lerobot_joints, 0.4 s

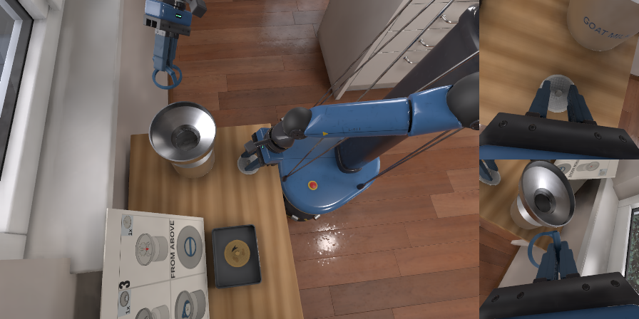R joints -11 28 63 41 -69 42, 648 30 258, 25 67 -70, 52 51 68, 10. L joints -10 -8 73 -16 -40 -147, 442 190 23, 47 10 -88, 21 -98 1, 32. Torso joints 845. Base. Camera 506 447 751, -5 -34 -94, -100 4 4
{"right_j1.pos": -10.6, "right_j2.pos": 27.7, "right_j3.pos": 63.2, "right_j4.pos": 41.2, "right_j5.pos": -68.8, "right_j6.pos": 41.6, "right_grip.pos": 11, "left_j1.pos": -10.5, "left_j2.pos": -7.9, "left_j3.pos": 73.4, "left_j4.pos": -16.3, "left_j5.pos": -39.7, "left_j6.pos": -147.3, "left_grip.pos": 34, "t1.pos": 845.0, "forward.pos": 0.0, "left.pos": 0.0, "turn_left.pos": 0.0}

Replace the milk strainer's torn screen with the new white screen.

{"right_j1.pos": -10.6, "right_j2.pos": 27.7, "right_j3.pos": 63.3, "right_j4.pos": 41.2, "right_j5.pos": -68.8, "right_j6.pos": 41.6, "right_grip.pos": 0, "left_j1.pos": -10.5, "left_j2.pos": -7.8, "left_j3.pos": 73.3, "left_j4.pos": -16.4, "left_j5.pos": -39.6, "left_j6.pos": -147.2, "left_grip.pos": 0, "t1.pos": 845.0, "forward.pos": 0.0, "left.pos": 0.0, "turn_left.pos": 0.0}
